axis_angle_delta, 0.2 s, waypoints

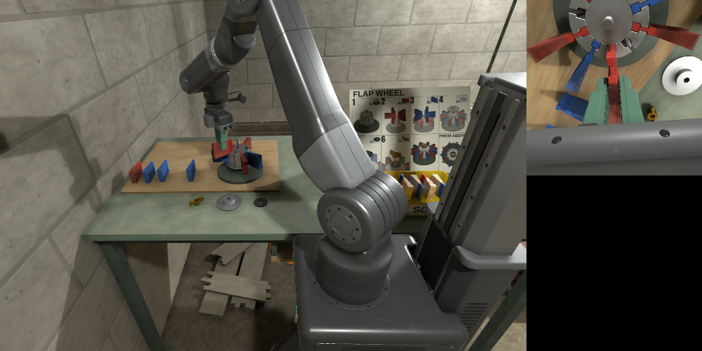R 393 -446 136, 0 0 -100, -60 80 0, 11. Base. Camera 214 399 558, 4 -84 -54, -100 -3 -3

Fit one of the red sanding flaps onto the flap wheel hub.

position: 0.0 0.0 -1.6; rotation: 0.96 0.18 -0.23 0.1; gripper: 0.0
base: 0.0 0.0 0.0
